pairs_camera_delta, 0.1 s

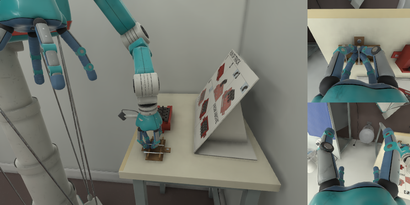R -168 -36 294, 8 97 22, 77 -20 60, 126, tips 0 -73 123, 72 0 123, 0 72 123, -72 0 123. L -10 141 639, 5 90 42, -59 -31 74, 9, tips 0 12 123, 12 0 123, 0 -10 122, -11 0 122. Base. Camera 426, -5 -90 -43

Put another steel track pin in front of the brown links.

R: position x=+0 y=+0 z=+0 index index_x=+0 index_y=+0 index_z=+0 | L: position x=-2 y=-11 z=-2 grip=-4 thumb thumb_x=+0 thumb_y=-2 thumb_z=-1 index index_x=-3 index_y=+0 index_z=-2 middle middle_x=+0 middle_y=+1 middle_z=-1 ring ring_x=+1 ring_y=+0 ring_z=-1
